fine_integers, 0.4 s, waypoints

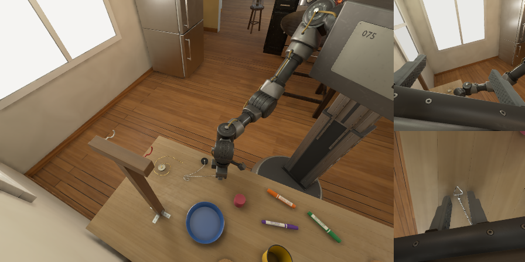R 594 -120 23, 0 0 -100, 62 79 0, 28. L 411 184 684, 33 -94 -7, -88 -28 -39, 110. Camera 854 169 812, -29 -57 -77, -87 50 -4
59365,-12027,2309,-10227,-29693,76,2834,41080,18409,68370,13413,-14352,16744,11000

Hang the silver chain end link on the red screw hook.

59248,-12109,727,-10743,-29508,79,2834,41082,18417,68366,13406,-14355,16746,11000
